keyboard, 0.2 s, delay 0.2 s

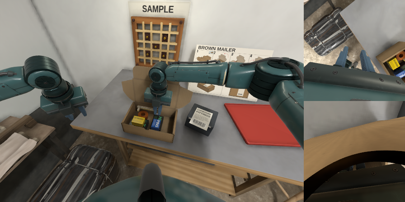R 27 414 381, 0 100 1, 97 0 -26, 9. L -281 339 298, -13 97 22, 89 1 46, 34. Base. Head 0 42. Camera 1351, 0 67 74, 100 0 0

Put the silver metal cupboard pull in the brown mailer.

R> f11 x9
